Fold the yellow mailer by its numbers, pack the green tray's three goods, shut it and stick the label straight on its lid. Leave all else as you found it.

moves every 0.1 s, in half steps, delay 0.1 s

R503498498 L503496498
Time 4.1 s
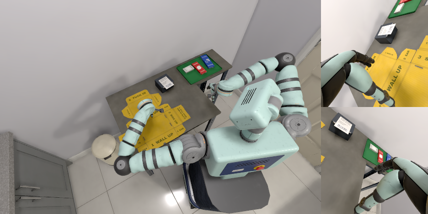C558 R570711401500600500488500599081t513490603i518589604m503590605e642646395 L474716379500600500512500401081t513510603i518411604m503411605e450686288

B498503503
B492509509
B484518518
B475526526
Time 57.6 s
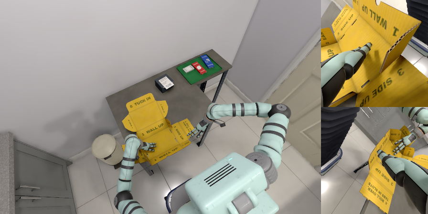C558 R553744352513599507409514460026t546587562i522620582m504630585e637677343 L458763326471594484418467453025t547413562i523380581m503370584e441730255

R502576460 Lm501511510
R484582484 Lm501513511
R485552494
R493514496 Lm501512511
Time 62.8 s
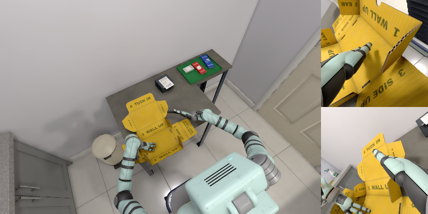C558 R510731366420502440441516579031t559576570i521615587m504624590e619730331 L458762326471595484418467453024t547413562i523380581m504371586e441730255

Rt450432521i498482510m500475508
Rt458458507 Lm501513512
Rt477478498
Rt491491498
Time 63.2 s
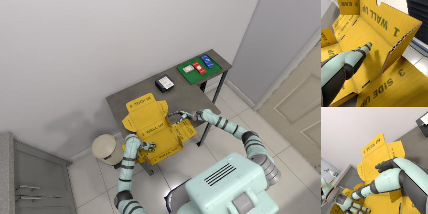C558 R510731366420502440441516579078t529503606i518593603m504594605e619730331 L458762326471595484418467453024t547413562i523380581m504371586e441730255

R485508503t496505500i500495501m500494500
R454528509t498511500i500489501m500489500 Lm501514512
R437542511498500499500t499512501i500488501m500488500
R442546509t500509500i500491499m500488500
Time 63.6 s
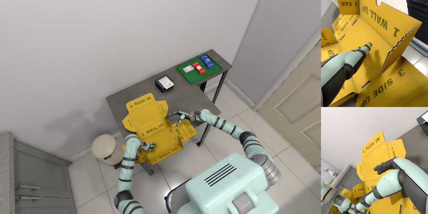C558 R506734367420502440440516579077t513495604i518584606m504585605e614732331 L458762326471594484418467453025t547413562i523380581m504371586e441730255

R459544507t500506499i500491499m500488500
R481538501t500503498i500496500m500495500
R496528500i500494500m500495500
Rt500504500i500496500m500497500 Lm500515513
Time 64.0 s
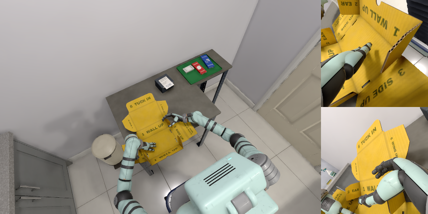C558 R497743368421501439440517578055t513505605i518573605m504572605e602736330 L458763326471595484418467453025t547413562i523380581m504371585e441730255

Rt500502500i500499500m500499500
Rt500508500i500496500m500498500 Lm500515513
Rt500503500i500499500m500499500 Lm500514513
Rt500506500i500495500m500497500
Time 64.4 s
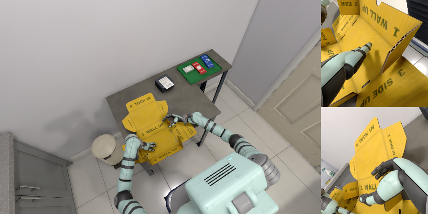C558 R497746368420501440441517579049t513508604i518570605m504569605e602737329 L458763326471594484418467453025t547413562i523380581m504371585e441730255

R502498492502500501500t500499500i500501500m500499500
R510496478505500503500i500501500 Lm501516514
R516496468508500507500m500501500
R514496462508500507500 Lm500516515
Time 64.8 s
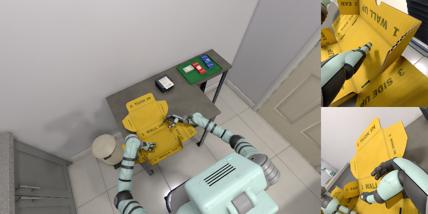C558 R498745366420502440441515579044t513511604i518567605m504568605e603738328 L458763326471595484418467453025t547413562i523380581m504371585e441730255

R510498462m499500500
R507500463
R506502464496498500500
R506504464493498496500 Lm501516514
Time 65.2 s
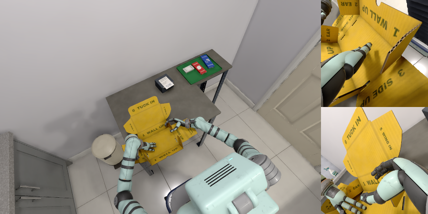C558 R500745359420502440441509580046t513510604i518568605m505569605e608741323 L458762326471594484418467453025t547413562i523380581m503371585e441730255

R509506468487500490500m498499500
R511508472482500488500
R509510480482500488500m497500500 L495502497
R503508490 L497482498
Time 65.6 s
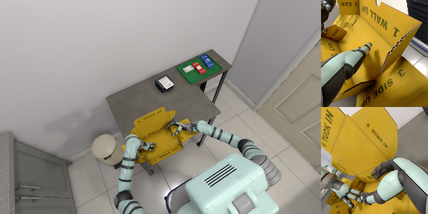C558 R503745352420502440441518579045t513510604i518568605m505567605e615738323 L458762326471594484418467453024t547413562i523380581m503371586e441730255

Rm497501500 L502462497493500508500m502514513
L512448491498498503500m501508507
Rm496501500 L533442473504492493500m500493494
L562446443513482480500m499487488e486514451
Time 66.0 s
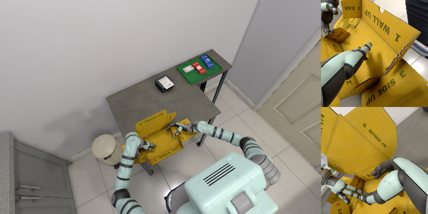C558 R503745351420503440442521578045t513510604i518568605m506568605e617737325 L459755325469593483419465453017t547413562i523380581m505385599e438725256

Rm495500500 L584452419521476470500m499487488e500540422
L595458411523474467500m499493493e512550413
L595474416517476473500m500497496e524548424
Rm494500500 L591502427505480487500e532542447
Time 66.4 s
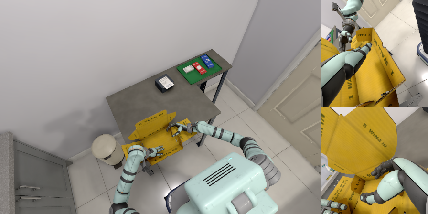C558 R503745351420503440442521578045t513510604i518568605m506569605e617737324 L474746313486599491423484439024t547413562i523380581m504373588e437732242

L584528439497482498500m500499499e537538466
Rm494499500 L576546451494482503500e544538474
Rm494499500 L557554472493482505500e547538481
L528560507493480505500e549532491
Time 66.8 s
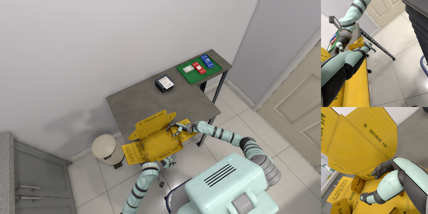C558 R503745351420503440442521578046t513510604i518568605m505569605e616737324 L493749298494600494432492427025t547412562i523380581m504371585e445741232

Rm494499500 L509544530494480503500e537522507
L497500537497480501500
R502512497497500501500 L495470541500478500500
R504518493508498507500 L495466543502472501500
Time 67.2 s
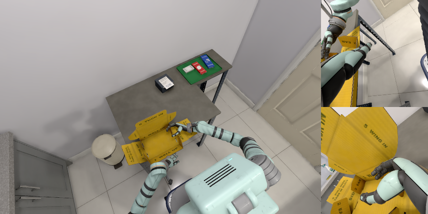C558 R503745351420503440442521578045t513510604i518568605m504568606e616737325 L499758301492599488446486417024t547413562i523380581m504371586e453745234

R506522494518498512500t500501500m495499499 L498474536502472501500m500499499
R507524495524500514500 L499486518m499499498
R505524496524502514500 L500494504501496498500m497499498
R504522497519500511500
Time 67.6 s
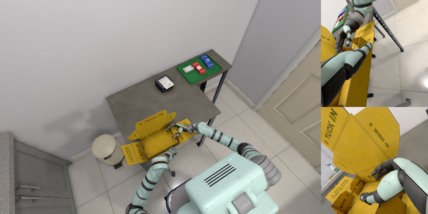C558 R504747350421506439440505579045t513510604i518568605m503568605e613743316 L498753308494599487461485409023t547413562i523380581m506373588e453744243

R502514501513500510500t500495500i500505500m495505500 Lm496497497
R497508505512502511500t498492500m495506500 Lm497497496
R497504505510502510500t496491500m495507500 Lm497497496
R499504502503500506500t494491499m496505500
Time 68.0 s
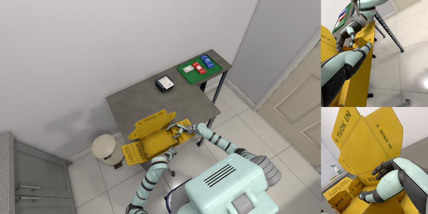C558 R504749350420510441440485579046t517511605i518570605m501569605e607748311 L498753308495599487461486409024t547413562i523380581m504373587e453744243

Rt494493499m497503500 Lm498499499
Rt493494499m499502500 Lm499499499
Rt492494499m500501500
R499506497m501500500
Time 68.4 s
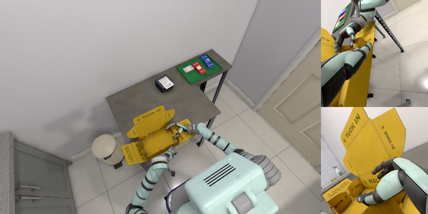C558 R503748351420509441441479578056t516506605i518573605m499576605e606748310 L498753308495599487461486409024t547413562i523380581m503372586e453744242

Rt493497499m502501500
Rt496506500i500496500m503498500 L498500499
Rt498513499i500492500m503495500 L497500496
Rt498517499i499489500m502493500
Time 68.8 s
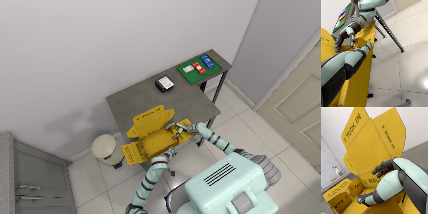C558 R503748351420509441441480578056t515506605i518572605m502577605e606748310 L498753308495599487461486409024t547412562i523380581m503371585e453744242

Rt497510499i500495500m501493500 Lm501499500
Rt497501500i500501500m500497500 Lm501500501
Rt496494500i500505500
Rt496492500i500505500m499501500 L501496494
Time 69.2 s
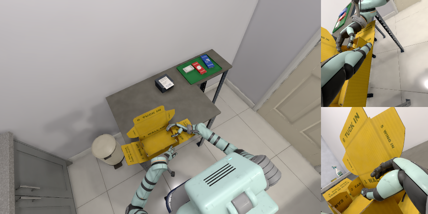C558 R503749351419509441441480578036t517519604i518565605m504570605e606748310 L498753308495599487461486409025t547412562i523380581m503370585e453744242

Rt496492500i500504500m500502500 L502494471
Rt496493500i500503500 L490496449502504501500
Rt496494500i500503500 L442508440506518497500e470498401
Rt496494500m499501500 L395520442509530491500e461486361
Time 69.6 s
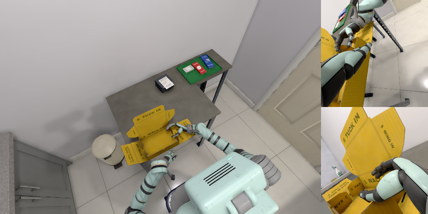C558 R503749351420509441441480578045t517513605i518570605m504572605e606748310 L497753302494599488460487409025t547412562i523380581m503371586e451744237

L369526448513538489500e461472360
Ri500501500 L361528454515540490500e470466385
L358530460515540490500e478466417
Rt496496500 L366530462514536492500e484470447
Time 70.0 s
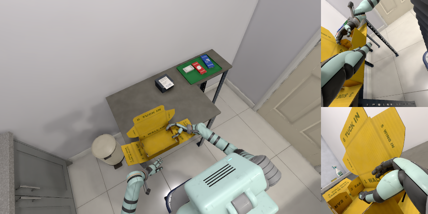C558 R503749351420509441441480578049t516511605i518572605m504573605e606748310 L470758291501600498437499422025t547413562i523380581m503371586e444739208

L388528463514516492500e500484459
L409528461512496491500e516498463
L418530461510486490500e521504470
L423530473509486491500e514506487
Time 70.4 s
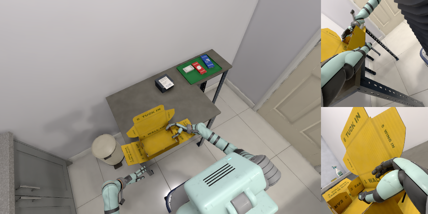C558 R503749351420509441441480578050t516510605i518572605m504573605e606748310 L447764284509599508427512432025t547413562i523380581m503371586e444735197

L433524509508492493500e495508525
L446516543506500494500e479508559
Rt496497499 L461498565506508494500e467500580
L475478573506516494500
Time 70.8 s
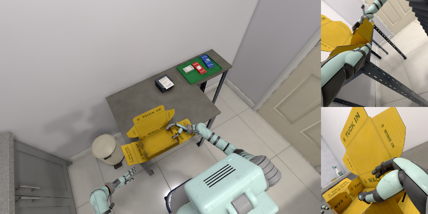C558 R503749351420509441441480578051t516510605i518572605m504573605e606748310 L431770282515597517434522428025t547413562i523380581m503371586e443736201

L487454568508524493500
L498442561509528491500
L505454560507528492500
L508474564506524494500
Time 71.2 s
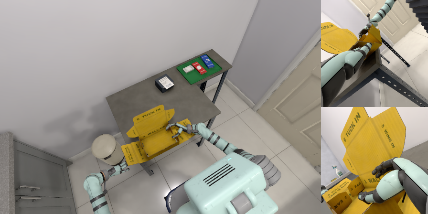C558 R503749351420509441441480578050t517510605i518572605m504573605e606748310 L426762299525595519425532442025t547413562i523380581m503371586e434731218

L510482565504522493500
L509484558503520495500m500499499
L507488533503512499500
Lm500500499
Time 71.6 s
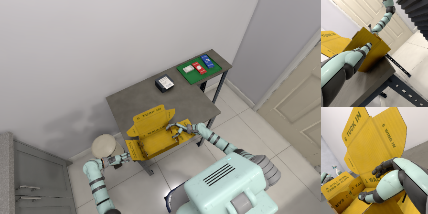C558 R503749351420509441441480578050t517510605i518572605m504573605e606748310 L427758312534593517418538457024t547413562i523380581m503371586e431726237

L503496499500500500500m500501500
hold
L501498498m500499499
hold
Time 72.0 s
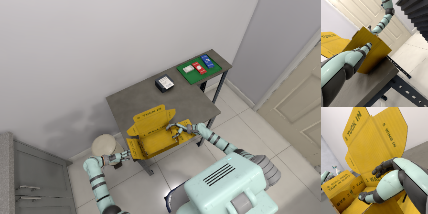C558 R503749351420509441441480578051t516510605i518572605m504573605e606748310 L428757314534592517417538459024t547413562i523380581m503372586e430726239

Lt503502501i499501502m500499500
Lt516516510i498508509m500505505
Lt518540525i497518516m500517513
Lt501564538i496525519m500529517
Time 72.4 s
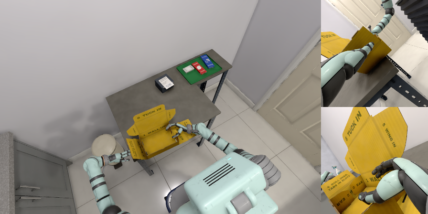C558 R503749351420509441441480578051t516510605i518572605m504573605e606748310 L428758314534593517417538459028t555419566i521383586m503374589e430726238

Lt465578535i497524515m500530514
Lt454564521
Lt459541506i499509504m500513503
Lt479520497
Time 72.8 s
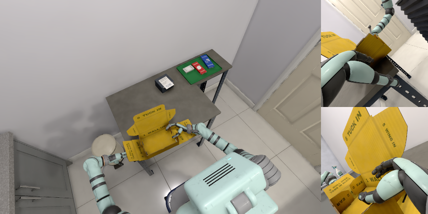C558 R503749351420509441441480578051t516510605i518572605m504573605e606748310 L428758314534593517417538459072t536491606i518407603m504404605e430726238

Lt489509498
L506496506t495500500i500503501m500502500
L513492518501504498500t497493502i500504501m500503500
L519488524502506497500t499487503i500506502m500504500
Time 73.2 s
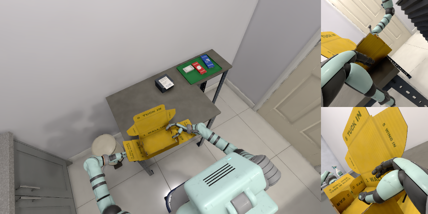C558 R503749351420509441441480578051t516510605i518572605m504573605e606748310 L428757315534592517417538459081t513509604i518412605m504411606e431726239

L519486524502506497500t500483502i500508502m500506500
L524480523501504498500t500490501i500505501m500503500
L536466522t500491500i500505501m500503500
L543458522t500497499m500502500
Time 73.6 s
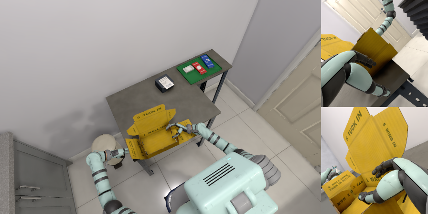C558 R503749351420509441441480578051t516509605i518572605m504573605e606748310 L433754320537592516416540463063t513493606i518420607m504416606e431725244

L544456520t500495499i500504501m500503500
R503504495497502501500t497505500i500494500m500494500 L547456519t500499499i500502500
R506506494492506498500t497509499i500491499m500493499 L550454521501500498500t500495499i500505500m500504500
R507508492490506494500t497516498i500487499m499490499 L550464521502500497500t500497499i500504499m500504500e514508517
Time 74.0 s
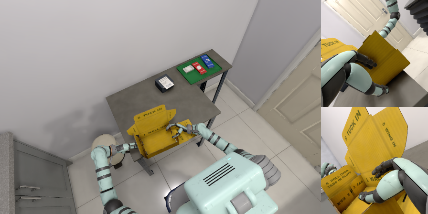C558 R503749351419509442441481579046t516512605i518570605m504571605e606748310 L443745325537592516416540462055t513489605i518424607m504420606e432724245

R507508492490506494500t497511498 L548484520503500495500t500494499i500507499m500506499
R506508494491506495500t497502499i500497500m499497500 L547500519503500495500t500510499i500498498m500503499
Rt497495501i500502501 L545508518503500495500
Rt497492502i500504501m499500501 L545514518504500493500t500512500i500493499m500497500
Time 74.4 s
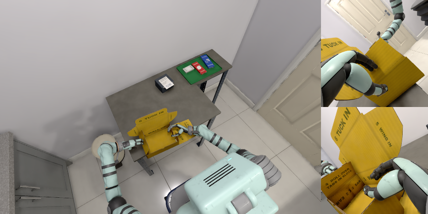C558 R504749350417510445444488582025t516525603i518560605m505566604e610748309 L453742329540590518418543463047t513489604i518431606m504428605e435727248

Rt497491501i500504500 L543524517504500493500i500490499m499496500
R502500497t497492501i500504500m499501501 L532522513503500495500i500491499
R502486497t497488500i500508500m499505500 L517510507t500501500i500493500m500498501
R500476496t497483500i500512500m499510500 L510508503496500507500i500500501
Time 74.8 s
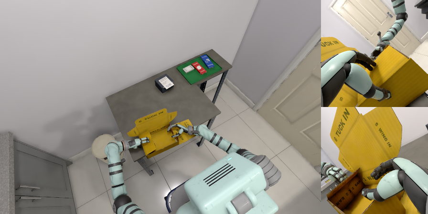C558 R504749350417510445444489582036t515518604i518565605m505567605e610747310 L461746333544588520420548464062t513498604i518422605m503425604e440731250

R499476497t498484500i500512500m499511500 L512516502490500522500i500503501
R501482498497500501500m499508500 L514522503487500532500t500497500i500503500m500501500
Ri500504500 L511522501486500533500t500493500i500505500m500503500
L506520501487500532500t500488500i500506500m500504500
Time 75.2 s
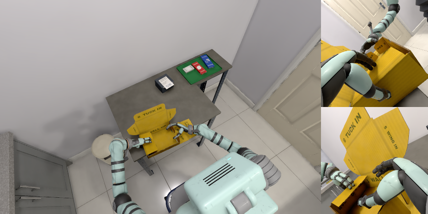C558 R504745350417509445444490582064t512501605i518577605m504578605e612746312 L462751333529595513413531461061t513497604i518423605m503424605e440730251

L503524499487500527500t500488500i500507500m500505500
L501526498491500520500t500496500i500502500m500502500
L498520499496500511500t500496500i500505500m500505500
L497516496497500505500t500496500i500505500m500505500
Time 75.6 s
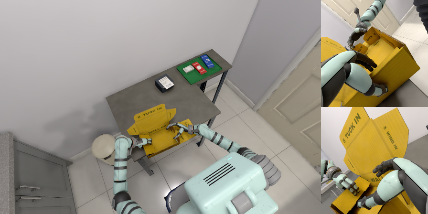C558 R504745350417508445444490582066t512500604i518578605m504578605e612746312 L462756333511599505409512460046t513487605i517428605m503428605e439728253

L496516495498500503500m500505500
L497514496498500503500t500496499i500505500m500505500
L497510496497500505500t500496499i500505500m500505500
L497508496499500506500t500496499
